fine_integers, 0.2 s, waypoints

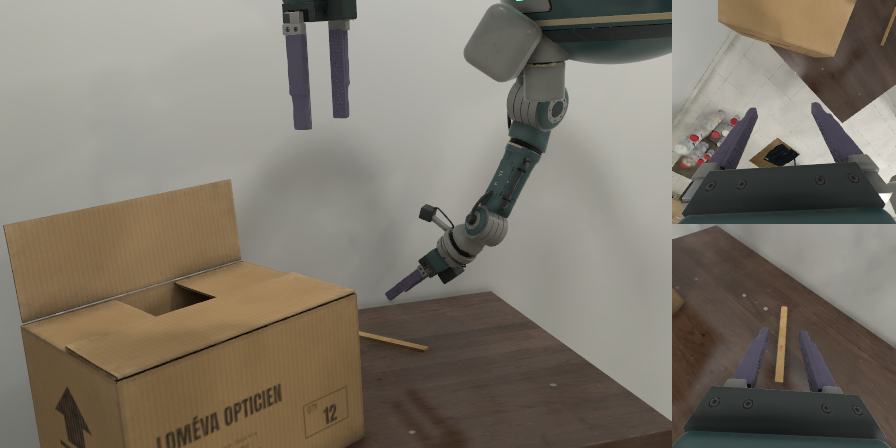R 167 -427 115, 50 -60 -62, -77 -64 0, 44. L 398 55 506, 0 -2 -100, -65 -76 2, 80. Camera 576 894 590, -21 -95 -24, -97 23 -6
16665,-42736,11537,22986,-10767,11124,4400,39792,5469,50619,29288,-10744,122,8000

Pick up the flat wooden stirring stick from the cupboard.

16613,-42781,9223,22987,-10770,11111,4400,39793,5448,48369,29283,-10744,136,8000
